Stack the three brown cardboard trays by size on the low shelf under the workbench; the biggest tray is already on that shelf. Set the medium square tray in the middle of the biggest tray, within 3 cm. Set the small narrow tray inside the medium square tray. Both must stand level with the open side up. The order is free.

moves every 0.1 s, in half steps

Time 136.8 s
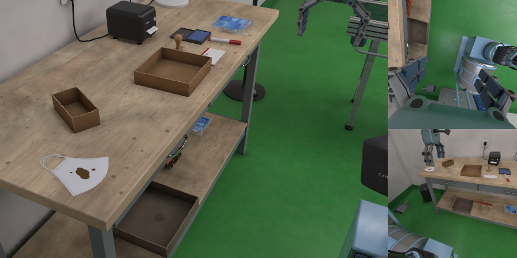C536 R585596483499600500591501459120

R500498497500500500460
R492502497501498499460
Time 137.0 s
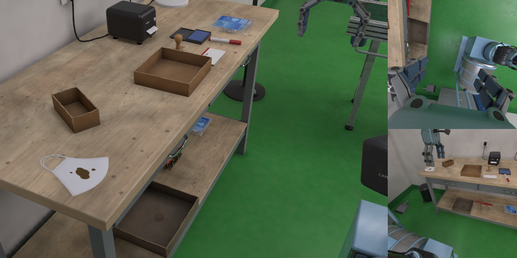C536 R585595483499600500591501459110

R479506499503496500460
R455512500506492500460
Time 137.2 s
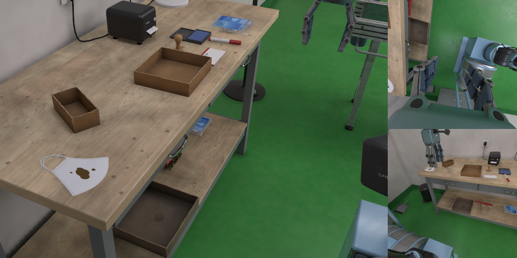C536 R582596483499600501592501461073

R432518503510488501460
R408526504513484501465
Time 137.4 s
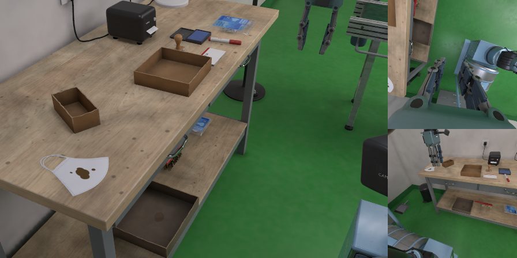C536 R574599484499600505594503466030

R398530505513480501500
R393532505514480503500
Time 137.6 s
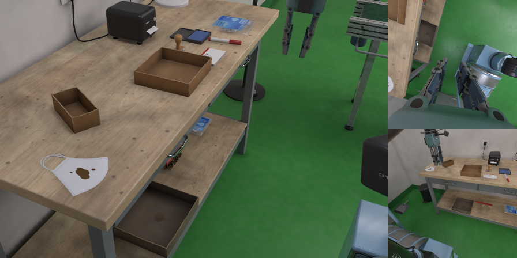C536 R563602485498599510596505473030

R393532505514480503500
R391532504516480501500
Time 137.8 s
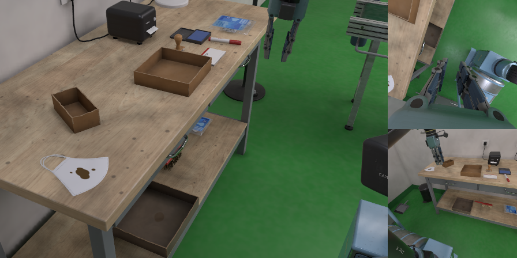C536 R552606486496599515598507480030

R390532505516480501500
R391530504514478503500
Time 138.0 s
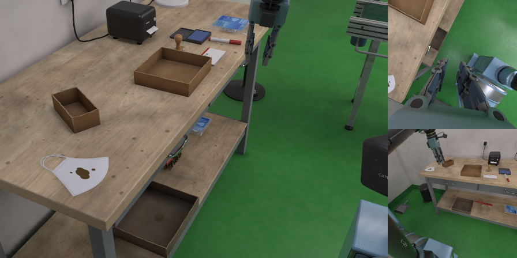C536 R541609486495598520599508488030

R393530505514478503500
R393530505514480503500
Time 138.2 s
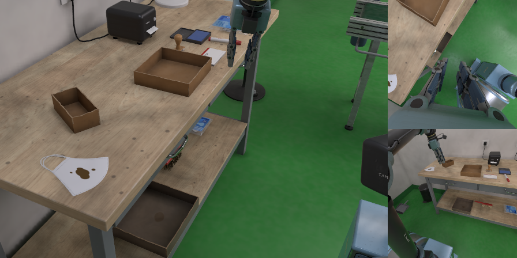C536 R529612487493597525600509496030

R390532505514480503500
R390532505516478504500
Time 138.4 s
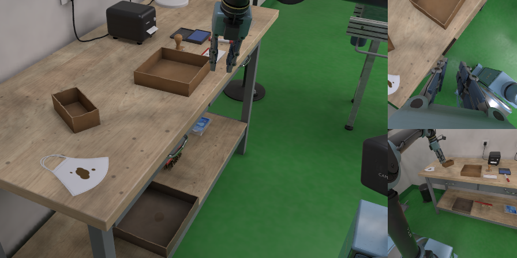C536 R518616488490595529599509504030

R390532505517478503500
R393530505516480501500
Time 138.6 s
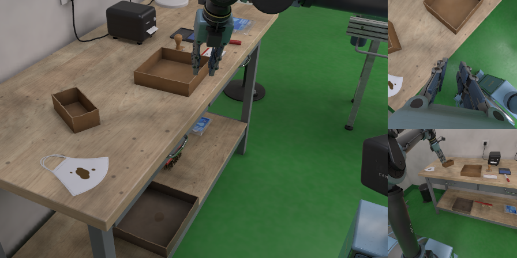C536 R507619489487593534599509512030

R391530504514480503500
R393532505514480503500
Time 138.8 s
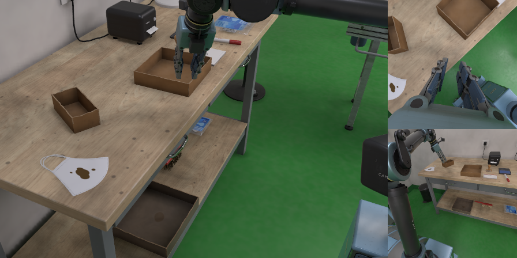C536 R495623489484591537598509520030

R391532504514478503500
R390530505514478503500
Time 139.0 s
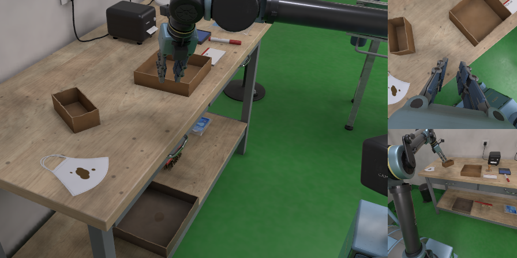C536 R484626490481589541596508528030

R391530504516480504500
R391530507517480503500
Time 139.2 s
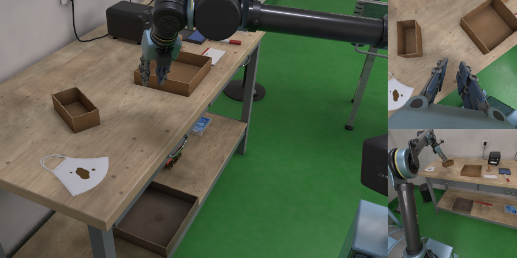C536 R473630490477587544594507535030

R393530505516478501500
R391530507514478503500
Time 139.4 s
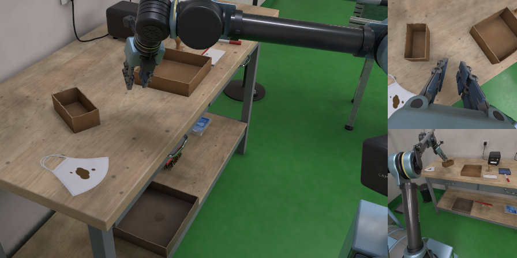C536 R462633491473584547590505542030

R390530505514480503500
R395530505514480503500
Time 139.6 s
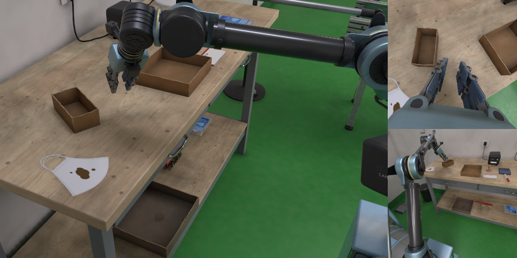C536 R450636492470582549587503549030

R405528504514482503500
R421520503511484503500
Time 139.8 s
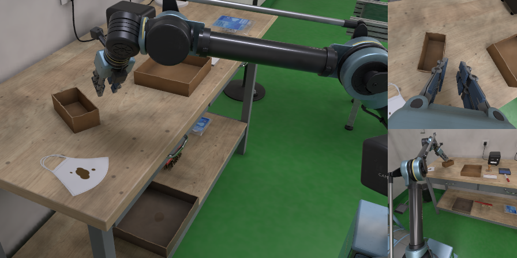C536 R441639493466579551584501554030

R434516501508486503500
R453512501506490503500
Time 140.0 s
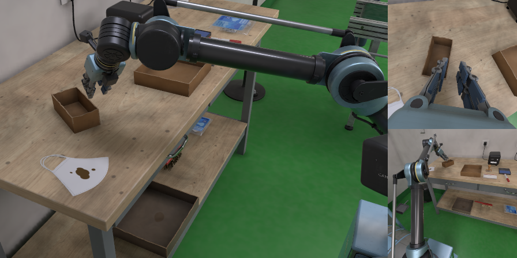C536 R435641493463578551581501558030

R469508500504494501500
R483502500
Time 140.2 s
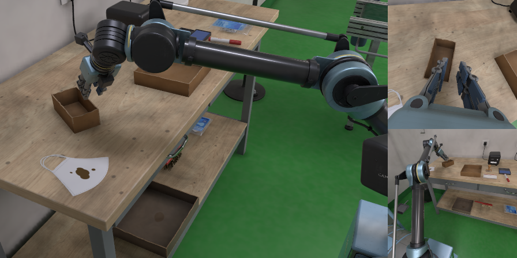C536 R432642493462577551580500559030

hold
R499498499501500501500
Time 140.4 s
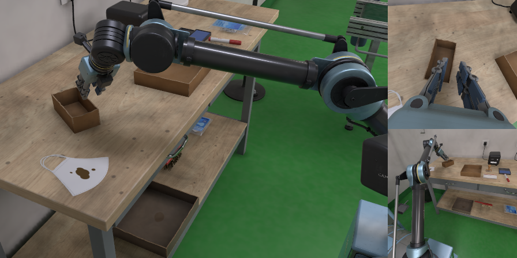C536 R432642493462577551580500559030

hold
hold
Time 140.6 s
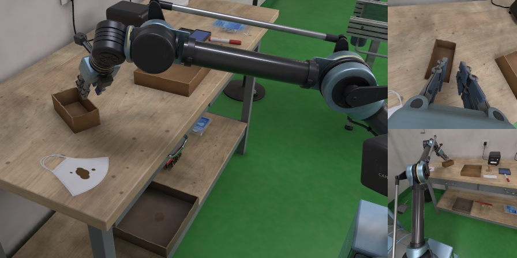C536 R432642493462576552580500559030

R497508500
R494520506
